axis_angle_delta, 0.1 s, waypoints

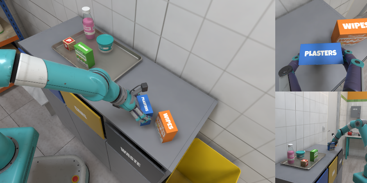R 152 -534 67, 11 -66 -74, -99 -16 0, 82, tips 0 -49 122, 10 48 123, -10 47 123. Camera -171 -442 599, 59 -12 -80, -9 -99 8

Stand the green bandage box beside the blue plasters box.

position: 0.0 0.0 0.1; rotation: 0.06 -0.21 0.98 0.8; gripper: 8.9; thumb: 0.0 -0.4 0.0; index: 0.0 0.4 0.0; middle: 0.0 0.4 0.0
